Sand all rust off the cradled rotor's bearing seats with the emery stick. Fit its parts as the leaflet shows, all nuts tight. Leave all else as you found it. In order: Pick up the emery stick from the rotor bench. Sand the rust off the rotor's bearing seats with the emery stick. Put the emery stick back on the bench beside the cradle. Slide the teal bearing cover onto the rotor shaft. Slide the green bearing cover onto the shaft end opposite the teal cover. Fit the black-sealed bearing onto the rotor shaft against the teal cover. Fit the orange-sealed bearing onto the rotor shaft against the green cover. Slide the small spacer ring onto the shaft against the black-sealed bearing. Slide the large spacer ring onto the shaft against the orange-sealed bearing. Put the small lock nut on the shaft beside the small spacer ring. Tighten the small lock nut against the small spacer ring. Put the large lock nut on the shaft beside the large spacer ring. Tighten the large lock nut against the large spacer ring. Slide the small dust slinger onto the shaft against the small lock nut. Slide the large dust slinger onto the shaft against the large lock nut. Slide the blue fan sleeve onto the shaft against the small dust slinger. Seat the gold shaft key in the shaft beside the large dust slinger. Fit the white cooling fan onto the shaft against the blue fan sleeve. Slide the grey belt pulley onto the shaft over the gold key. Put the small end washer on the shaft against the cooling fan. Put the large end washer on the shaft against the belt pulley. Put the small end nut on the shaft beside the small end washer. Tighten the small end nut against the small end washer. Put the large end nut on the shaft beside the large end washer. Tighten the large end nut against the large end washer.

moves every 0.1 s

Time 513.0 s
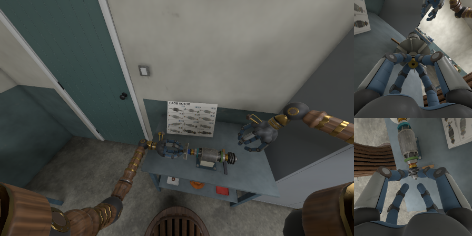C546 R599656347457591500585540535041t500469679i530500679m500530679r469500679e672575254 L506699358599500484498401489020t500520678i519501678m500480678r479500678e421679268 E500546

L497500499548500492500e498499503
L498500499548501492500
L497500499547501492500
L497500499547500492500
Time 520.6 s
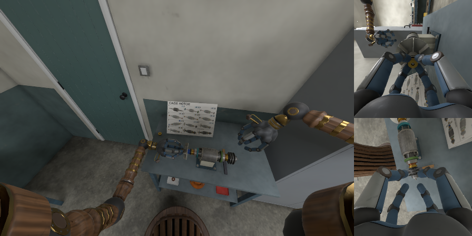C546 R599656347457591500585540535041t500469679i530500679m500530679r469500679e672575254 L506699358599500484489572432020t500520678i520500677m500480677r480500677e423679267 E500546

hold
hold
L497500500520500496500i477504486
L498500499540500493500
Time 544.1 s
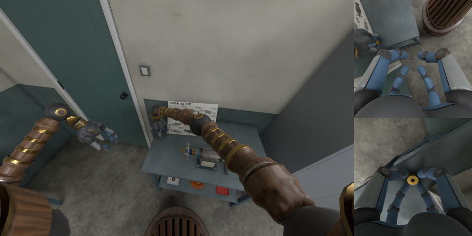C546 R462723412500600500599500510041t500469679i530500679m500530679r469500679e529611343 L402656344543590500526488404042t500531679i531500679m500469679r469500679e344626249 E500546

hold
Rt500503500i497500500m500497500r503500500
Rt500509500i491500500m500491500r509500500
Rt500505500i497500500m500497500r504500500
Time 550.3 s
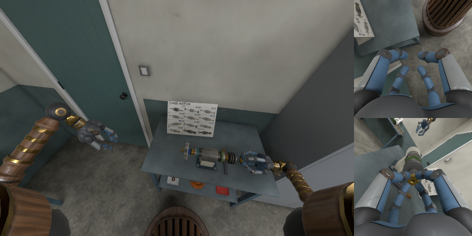C546 R612699340401500516516483597025t500477678i523500678m500522678r478500677e640651247 L401656345542591500526488404042t500531679i531500679m500469679r469500679e343626250 E500546

R498500500
hold
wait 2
R499500500501500500500
R498500501
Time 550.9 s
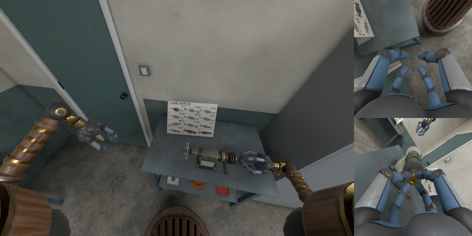C546 R612700340401500516516482597025t500477678i523500678m500522678r478500677e640651247 L401656345542591500526488404042t500531679i531500679m500469679r469500679e343626250 E500546

R496500500
R495499500
R495499500
R495499500
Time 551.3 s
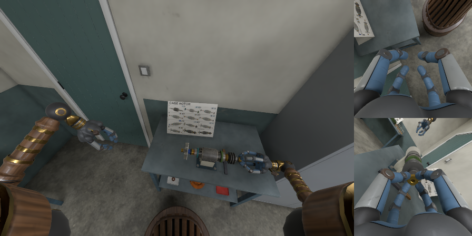C546 R610700341401500516516482597025t500477678i523500678m500522678r478500677e639651247 L401656345543591500526488404042t500531679i531500679m500469679r469500679e343626250 E500546

R493499500t500515491m501480488r520500489
R492500500
R494500500
R498500499
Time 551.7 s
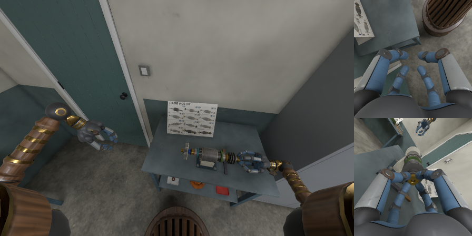C546 R607700342401499516516482597025t500478677i523500678m500522678r478500677e638652246 L401656345542591500526488404042t500531679i531500679m500469679r469500679e343626250 E500546

hold
hold
R499500499
R498500499
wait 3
R498500499492500501500t500517491i475499486m500475486r523500487
R498500499482500503500t500518490i474499485m500474485r524500486e506494502
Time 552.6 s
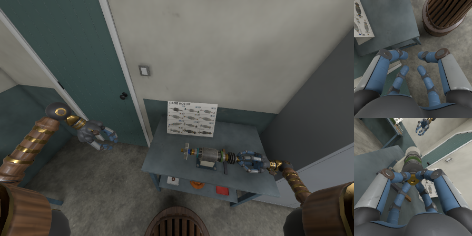C546 R607699342401500516516487598025t500478677i523500678m501522678r478500677e638652246 L401656345542591500526488404042t500531679i531500679m500469679r469500679e343626250 E500546

R498500499468500506500
R498500499455500508500m500474484e513487504
R498500499449500509500
R498500499448500509500e515484506
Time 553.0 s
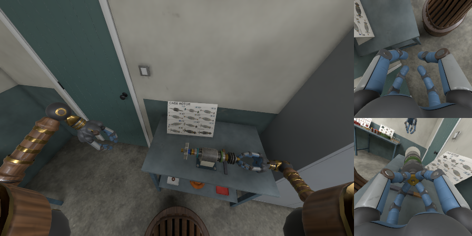C546 R607700342401499517514547587025t500478677i523500678m501522677r478500677e643647246 L401656345542591500526488404042t500531679i531500679m500469679r469500679e343626250 E500546

R498500499448499509500
R498500500448499509500e515482509
R498500500448500509500
R498500500448500508500e514482509
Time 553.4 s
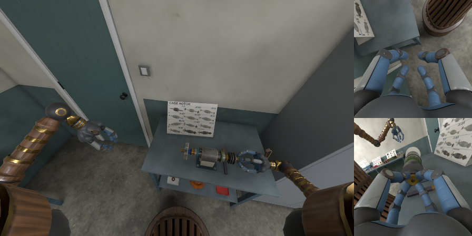C546 R607699342401499516504596528025t500477678i523499678m500522677r478499677e649640250 L401656345542591500526488404042t500531679i531500679m500469679r469500679e343626250 E500546

R498500499448500509500
R498500500448500509500e512480513
R498500500450500508500
R499500500452500508500
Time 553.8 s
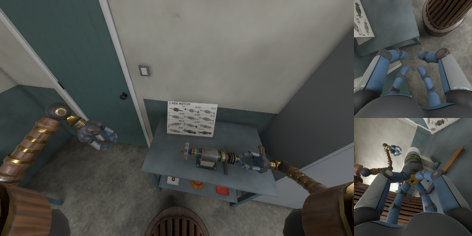C546 R607700342401499517491588453025t500477678i522500677m500522677r478499677e654632254 L401656345542591500526488404042t500531679i531500679m500469679r469500679e343626250 E500546

R498500500453500508500e504493508
R498500500453499508500e501498504
R498500500452499508500e500501502
R499500500452500508500e500501501
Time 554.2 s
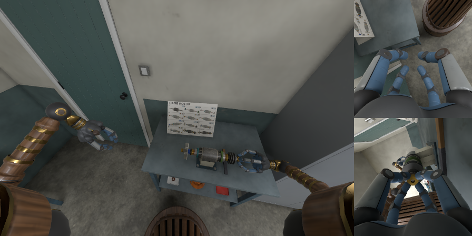C546 R607699342401499516485533407025t500478678i522500677m499522677r478499677e656630256 L401656345542591500526488404042t500531679i531500679m500469679r469500679e343626251 E500546

R499501499462500506500t500510495i486499493m501486493r514500493e499501500
R499501499482500503500t500501499i499500499m500498499r502500499e497504499
Rt500499500i501500500m500501500r499500500e496507497
R499500500502500499500t500499500i502500500m501501500e495508496
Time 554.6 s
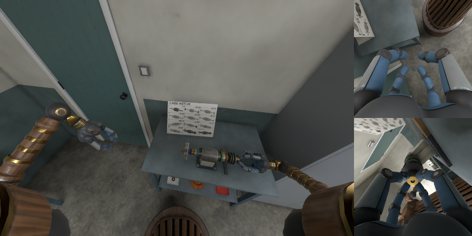C546 R607700341401499517483499401027t500476678i523500678m499523678r476499678e655631255 L401656345542591500526488404042t500531679i531500679m500469679r469500679e343626250 E500546

R499500499513500497500t500498500i502500500m501501500r499500500e490516491
R499500499532500494500t500498500i503500500m501502499r499500499e484524487
R499500499546500492500t500497500i503500500m500503499r498500499
R500499499550500491500
